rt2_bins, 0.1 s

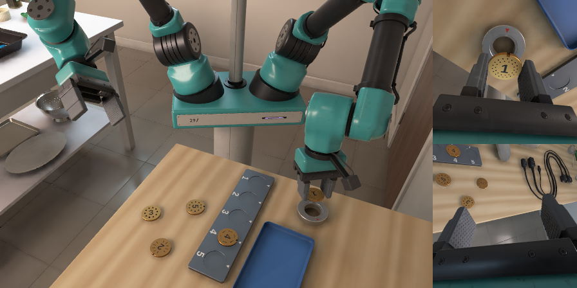R 562 -346 249, 77 41 -49, 64 -49 60, 94. L 630 108 70, 14 1 -99, 9 -100 1, 44. Camera 1143 -146 637, -77 5 -63, 6 100 0

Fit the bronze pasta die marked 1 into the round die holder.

0 128 128 128 128 128 128 0 130 129 123 128 128 129 164
